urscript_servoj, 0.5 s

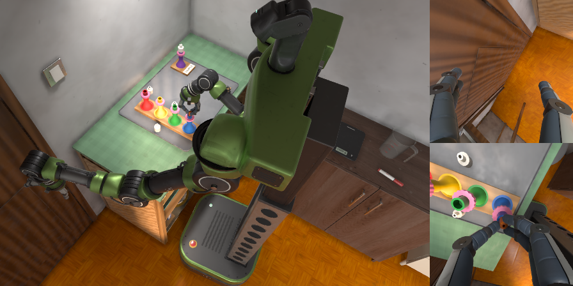R joints 10 -21 136 19 -80 153, 374 -239 167, 1 -1 -100, -94 -33 0, 3, tips 0 -10 145, 12 10 146, -12 10 146. L joints 12 36 64 0 -111 0, 707 354 145, 47 10 -88, -86 -18 -48, 126, tips 0 75 145, 12 -74 147, -12 -74 147. Torso joints 718. Base. Camera 4 596 1325, 14 -53 -84, -92 -39 9
servoj([0.1816, -0.3603, 2.3810, 0.3277, -1.3937, 2.6663]) # right
rq_move(248) # right
set_thumb([0.000, -0.010, 0.145]) # right
set_index([0.012, 0.010, 0.146]) # right
set_middle([-0.012, 0.010, 0.146]) # right
servoj([0.2098, 0.6212, 1.1154, -0.0018, -1.9314, -0.0012]) # left
rq_move(0) # left
set_thumb([0.000, 0.075, 0.145]) # left
set_index([0.012, -0.074, 0.147]) # left
set_middle([-0.012, -0.074, 0.147]) # left
set_torso([0.718])
set_base([0.000, 0.000, 0.0000])

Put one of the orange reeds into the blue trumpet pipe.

servoj([0.1795, -0.3676, 2.3614, 0.3281, -1.3667, 2.6592]) # right
rq_move(254) # right
set_thumb([0.000, -0.007, 0.144]) # right
set_index([0.012, 0.007, 0.146]) # right
set_middle([-0.012, 0.008, 0.145]) # right
set_base([0.000, 0.000, -0.0001])
